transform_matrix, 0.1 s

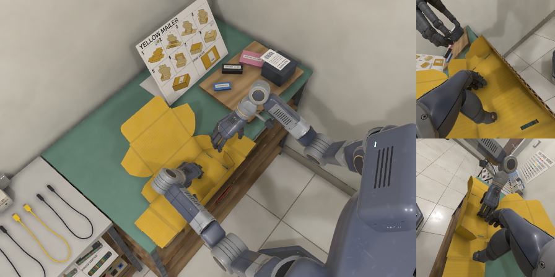R 516 -156 918, 3 -1 -100, 31 95 0, 80, tips 15 -1 125, 21 95 126, 4 94 125, -12 94 121, -27 95 107. L 561 18 797, 9 -1 -100, 3 100 -1, 71, tips 13 -2 124, 21 -89 125, 4 -89 125, -13 -90 122, -27 -91 108. Base. Camera 148 424 2039, 33 -41 -85, -78 -63 0
right matrix: -0.950 0.311 0.028 0.516 0.310 0.951 -0.009 -0.156 -0.029 0.000 -1.000 0.918; gripper: 0.080; thumb: 0.015 -0.001 0.125; index: 0.021 0.095 0.126; middle: 0.004 0.094 0.125; ring: -0.012 0.094 0.121; little: -0.027 0.095 0.107
left matrix: -0.996 0.033 0.085 0.561 0.032 0.999 -0.011 0.018 -0.086 -0.008 -0.996 0.797; gripper: 0.071; thumb: 0.013 -0.002 0.124; index: 0.021 -0.089 0.125; middle: 0.004 -0.089 0.125; ring: -0.013 -0.090 0.122; little: -0.027 -0.091 0.108
base: 0.000 0.000 0.000

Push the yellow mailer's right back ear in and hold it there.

right matrix: -0.987 0.149 0.066 0.565 0.149 0.989 0.001 -0.147 -0.065 0.011 -0.998 0.913; index: 0.021 0.094 0.126
left matrix: -0.997 0.035 0.075 0.557 0.036 0.999 0.001 0.020 -0.075 0.004 -0.997 0.782; gripper: 0.068; thumb: 0.015 -0.006 0.125; index: 0.021 -0.088 0.125; ring: -0.013 -0.091 0.122; little: -0.027 -0.092 0.109
